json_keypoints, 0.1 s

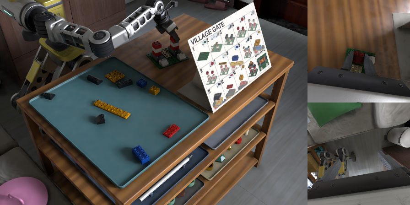R 281 -371 887, 0 0 -100, 0 -100 0, 110. L -404 537 868, -49 13 -86, 26 96 -1, 31. Base. Camera 606 1448 1691, -51 -54 -67, -71 70 -2
{"right": {"points": [281.2, -370.7, 1007.3, 281.2, -305.7, 887.3, 281.2, -435.7, 887.3]}, "left": {"points": [-345.6, 521.4, 971.0, -397.8, 561.3, 867.5, -411.1, 512.4, 867.7]}, "base": [0.0, 0.0, 0.000]}

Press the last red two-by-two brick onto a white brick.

{"left": {"points": [-345.6, 521.3, 965.0, -399.1, 556.4, 861.5, -409.8, 517.2, 861.7]}}
